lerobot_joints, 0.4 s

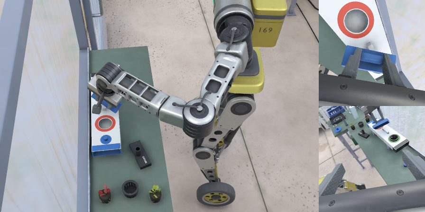R joints 38 42 -4 138 -78 85 -2, 319 -98 1195, 18 86 -48, 97 -24 -6, 110. L joints 74 70 -74 103 -88 72 94, 468 298 1006, 22 -29 -93, 85 -41 33, 39. Torso joints 467. Base. Camera 241 1088 1971, 3 -63 -78, -100 -5 0
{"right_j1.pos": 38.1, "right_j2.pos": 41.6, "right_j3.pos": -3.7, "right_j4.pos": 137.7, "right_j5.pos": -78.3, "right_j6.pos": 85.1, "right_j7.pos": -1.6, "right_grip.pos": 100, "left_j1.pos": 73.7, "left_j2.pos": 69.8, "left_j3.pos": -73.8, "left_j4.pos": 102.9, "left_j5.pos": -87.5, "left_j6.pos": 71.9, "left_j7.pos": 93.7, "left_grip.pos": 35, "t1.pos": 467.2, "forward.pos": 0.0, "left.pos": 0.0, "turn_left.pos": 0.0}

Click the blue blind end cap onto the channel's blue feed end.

{"right_j1.pos": 38.1, "right_j2.pos": 41.6, "right_j3.pos": -3.8, "right_j4.pos": 137.7, "right_j5.pos": -78.3, "right_j6.pos": 85.1, "right_j7.pos": -1.6, "right_grip.pos": 100, "left_j1.pos": 69.1, "left_j2.pos": 76.6, "left_j3.pos": -71.5, "left_j4.pos": 88.2, "left_j5.pos": -70.3, "left_j6.pos": 74.7, "left_j7.pos": 82.4, "left_grip.pos": 26, "t1.pos": 467.3, "forward.pos": -0.2, "left.pos": 0.0, "turn_left.pos": 0.0}
